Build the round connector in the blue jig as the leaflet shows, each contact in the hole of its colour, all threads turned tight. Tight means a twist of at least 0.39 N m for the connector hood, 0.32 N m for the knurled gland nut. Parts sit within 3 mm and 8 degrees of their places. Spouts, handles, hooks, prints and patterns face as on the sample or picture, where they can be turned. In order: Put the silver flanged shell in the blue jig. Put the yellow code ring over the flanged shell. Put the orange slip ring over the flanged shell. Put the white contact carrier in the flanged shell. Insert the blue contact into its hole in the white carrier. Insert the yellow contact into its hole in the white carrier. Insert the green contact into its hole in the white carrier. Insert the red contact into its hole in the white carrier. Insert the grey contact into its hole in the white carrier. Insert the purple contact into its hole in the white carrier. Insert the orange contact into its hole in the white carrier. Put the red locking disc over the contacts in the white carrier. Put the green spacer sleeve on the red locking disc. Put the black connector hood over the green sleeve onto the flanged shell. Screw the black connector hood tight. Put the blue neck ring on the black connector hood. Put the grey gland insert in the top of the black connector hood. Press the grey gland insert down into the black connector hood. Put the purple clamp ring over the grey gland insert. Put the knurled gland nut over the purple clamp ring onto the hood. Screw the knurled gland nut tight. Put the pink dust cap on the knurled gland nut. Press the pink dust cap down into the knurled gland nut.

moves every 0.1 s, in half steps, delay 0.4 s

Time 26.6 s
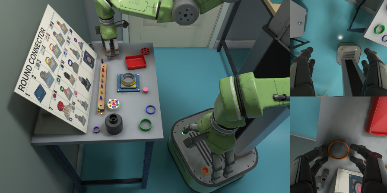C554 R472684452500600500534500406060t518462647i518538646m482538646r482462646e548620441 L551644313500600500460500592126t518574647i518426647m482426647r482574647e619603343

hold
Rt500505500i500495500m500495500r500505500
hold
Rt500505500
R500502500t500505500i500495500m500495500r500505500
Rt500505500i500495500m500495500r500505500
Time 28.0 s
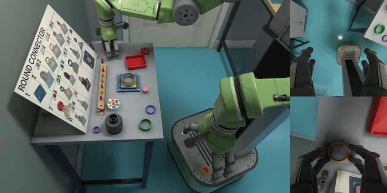C554 R472685452500600500534500406046t518470646i518531646m482533646r482469646e548620441 L551644313500600500460500592126t518574647i518426647m482426647r482574647e619603343

hold
R504498499
R504494499
R502490501
R503486499t500505499i500493499m500492499r500508499
R504476495i500492498r500510498
R509468486
R521464463500498500500i500492498
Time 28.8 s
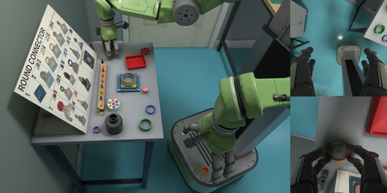C554 R472684452500600500534500406038t519474646i518528646m482529646r482472646e548620441 L551644313500600500460500592126t518574647i518426647m482426647r482574647e619603343

R533462437
R542466421500498500500
R546472412
R547476408
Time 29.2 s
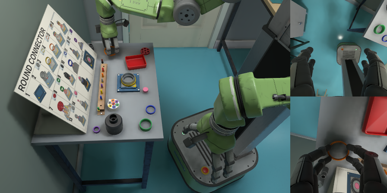C554 R473680451500600500534500406037t519474646i518528646m482528646r482472646e549620441 L551644313500600500460500592126t518574647i518426647m482426647r482574647e619603343

R547478408498498499500
R546480410
R546482412
R540494423
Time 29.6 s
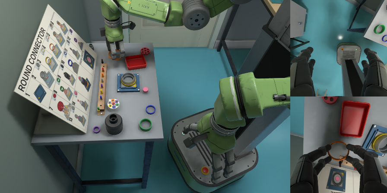C554 R481673435500600500535501406037t519474646i518528646m482528646r482472646e557621436 L551644313500600500460500592126t518574647i518426647m482426647r482574647e619603343

R531506437498498499500
R521516461
R509520484
R503514497500498500500
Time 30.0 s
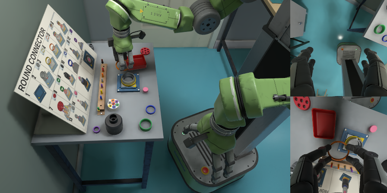C554 R490668415499600500536501407037t519474646i518528646m482528646r482472646e564622431 L551644313500600500460500592126t518574647i518426647m482426647r482574647e619603343

R502506501
hold
hold
hold
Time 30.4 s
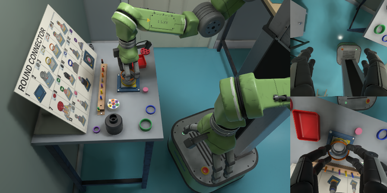C554 R495671406500600500536500407037t519474646i518528646m482528646r482472646e567624430 L551644313500600500460500592126t518574647i518426647m482426647r482574647e619603343

R502502501
R503508499
R501514498
R500518500
R502518501
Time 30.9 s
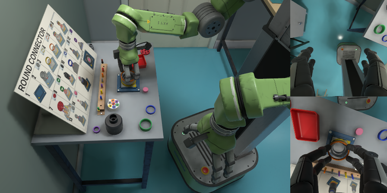C554 R495672406500600500537500407037t519474646i518528646m482528646r482472646e567624430 L551644313500600500460500592126t518574647i518426647m482426647r482574647e619603343

R502514501
hold
R504506501
hold
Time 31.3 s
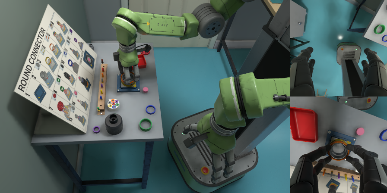C554 R495675405500600500537500407037t519474646i518528646m482528646r482472646e567625430 L551644313500600500460500592126t518574647i518426647m482426647r482574647e619603343

hold
R504502501m500493498r500509498
R504500501t499500500i500496499m500497499r500505499
Rt500493500i500504500m500505500r500496500
